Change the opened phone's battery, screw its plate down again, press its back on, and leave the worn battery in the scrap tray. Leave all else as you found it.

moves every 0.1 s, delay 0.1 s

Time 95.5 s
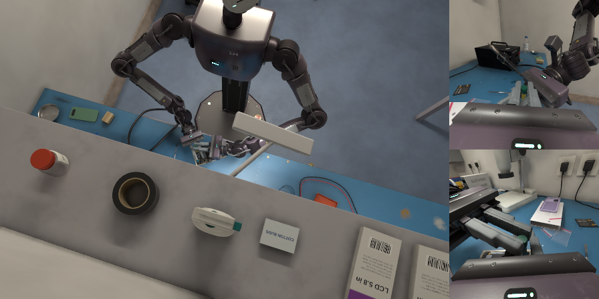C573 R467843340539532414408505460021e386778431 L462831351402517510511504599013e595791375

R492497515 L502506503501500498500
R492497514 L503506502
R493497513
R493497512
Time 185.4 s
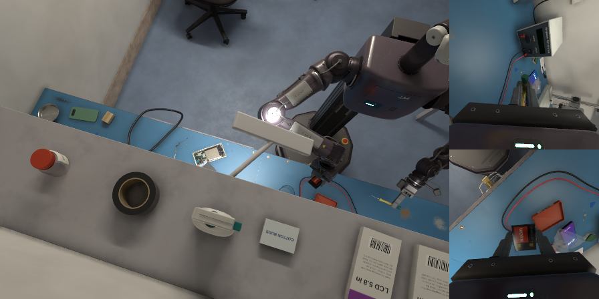C573 R611841312499596471554476419050e546757358 L684824281455557432450420466007e777779377

R518508499503536489500e515513487
R515504495502536489500e513508489
R512500491501536490500e512498487
R510497489500536490500e512497488
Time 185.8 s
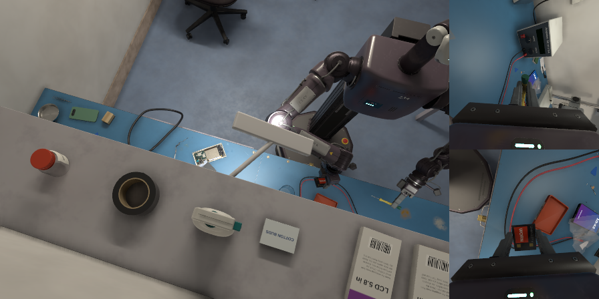C573 R619845311500597475499475403050e552760352 L684824281455557432450420466007e777778377

R509495487499536490500e511495489
R506493486499537490500e509493490
R503492486500537490500e508497493
R501492486500536491500e507495493
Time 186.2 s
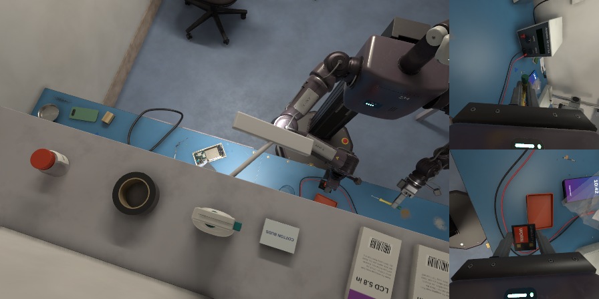C573 R622843305500597475445479419050e556758348 L684824281455557432450420466007e777779377

R499493486499536491500e505493494
R496494486499536491500e503498497
R494496487500536491500e502495497
R493498488501537491500e504495496
